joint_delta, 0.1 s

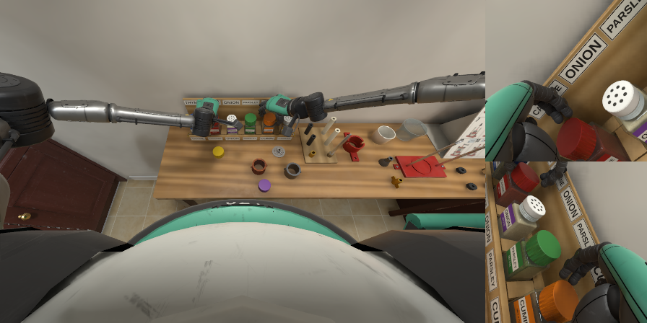R joints 89 42 -129 95 0 -11 80, 518 -111 919, 28 5 -96, 60 77 22, 53, tips 15 12 124, 24 81 125, 6 80 126, -10 41 66, -22 39 60. L joints 76 37 -113 102 8 -66 94, 518 120 923, 29 17 -94, -96 8 -28, 54, tips 15 -12 124, 23 -81 125, 6 -81 126, -10 -40 66, -21 -39 59. Torso joints 395. Base. Head 0 63. Camera 67 0 1433, 44 0 -90, 0 -100 0

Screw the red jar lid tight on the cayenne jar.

R472476532341425837407499t500500500i500500500m500501500r500500500l500500500 L450380577387607278587501t500500500i500500500r500500500l500500500 B500500500
